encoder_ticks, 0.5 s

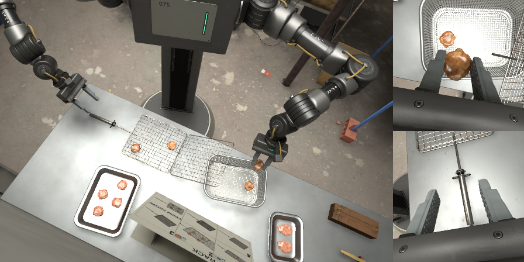R joints 71 88 -106 129 -27 8 -131, 336 -329 126, 22 67 -71, 95 -31 0, 53. L joints 90 58 -94 117 -69 -16 -52, 528 340 183, 36 -11 -93, -30 -95 0, 34. Torso joints 782. Base. Camera 876 32 1137, -43 6 -90, -8 99 11
2859,3055,844,3514,1737,2136,555,53,3073,2710,976,3376,1261,1864,1461,34,782,0,0,2048

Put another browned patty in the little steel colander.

2862,3057,846,3516,1734,2136,557,53,2999,2702,925,3333,1370,1802,1395,32,780,0,0,2048
